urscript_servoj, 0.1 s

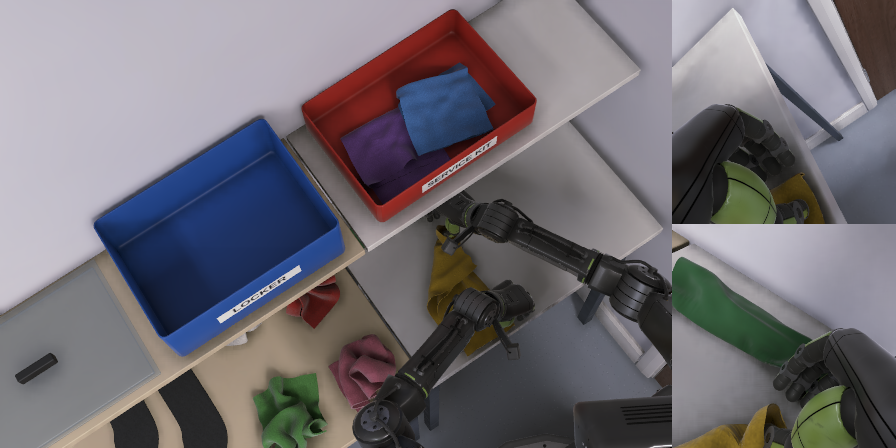R joints 43 16 -43 61 26 -46 32, 655 -127 28, 9 18 -98, 100 3 9, 30, tips 16 24 124, 21 70 125, 3 68 126, -13 66 122, -28 70 109. L joints 60 7 -90 78 73 -50 -23, 400 -121 24, 0 9 -100, 2 100 9, 30, tips 15 -24 124, 21 -70 125, 4 -70 125, -13 -69 122, -28 -70 109. Torso joints 469. Base. Camera 50 321 1932, 36 -13 -92, -55 -83 -10
servoj([0.7570, 0.2828, -0.7505, 1.0575, 0.4594, -0.8065, 0.5575]) # right
rq_move(175) # right
set_thumb([0.016, 0.024, 0.124]) # right
set_index([0.021, 0.070, 0.125]) # right
set_middle([0.003, 0.068, 0.126]) # right
set_ring([-0.013, 0.066, 0.122]) # right
set_little([-0.028, 0.070, 0.109]) # right
servoj([1.0399, 0.1173, -1.5654, 1.3526, 1.2742, -0.8801, -0.4009]) # left
rq_move(174) # left
set_thumb([0.015, -0.024, 0.124]) # left
set_index([0.021, -0.070, 0.125]) # left
set_middle([0.004, -0.070, 0.125]) # left
set_ring([-0.013, -0.069, 0.122]) # left
set_little([-0.028, -0.070, 0.109]) # left
set_torso([0.469])
set_base([0.000, 0.000, 0.0000])

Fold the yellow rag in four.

servoj([0.7636, 0.2785, -0.7504, 1.0409, 0.4649, -0.8005, 0.5497]) # right
set_thumb([0.015, 0.025, 0.124]) # right
set_index([0.021, 0.069, 0.125]) # right
set_middle([0.004, 0.069, 0.126]) # right
set_ring([-0.012, 0.069, 0.122]) # right
set_little([-0.027, 0.071, 0.109]) # right
servoj([1.0393, 0.1052, -1.5648, 1.3405, 1.2743, -0.8816, -0.4010]) # left
rq_move(173) # left
set_thumb([0.015, -0.024, 0.125]) # left
set_middle([0.004, -0.069, 0.125]) # left
set_little([-0.028, -0.071, 0.109]) # left
set_base([0.000, 0.000, 0.0001])
